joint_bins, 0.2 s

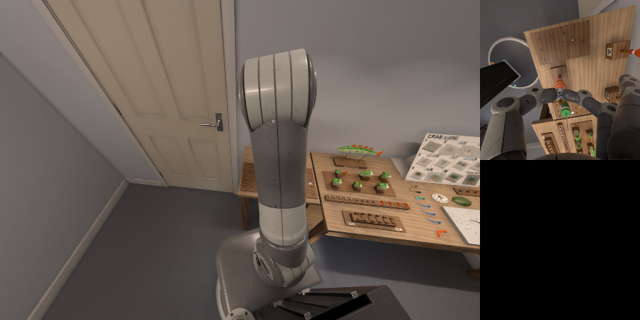R joints -15 20 -40 119 3 53 -11, 486 -161 229, 2 -1 -100, 78 -62 3, 8, tips 0 -17 158, 30 111 167, 0 14 160, -30 111 167. Torso joints 826. Camera 13 134 871, 61 -18 -77, -29 -96 0

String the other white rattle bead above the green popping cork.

140 121 131 128 121 131 96 7 128 128 128 128 128 128 128 128 128 128 128 128 128
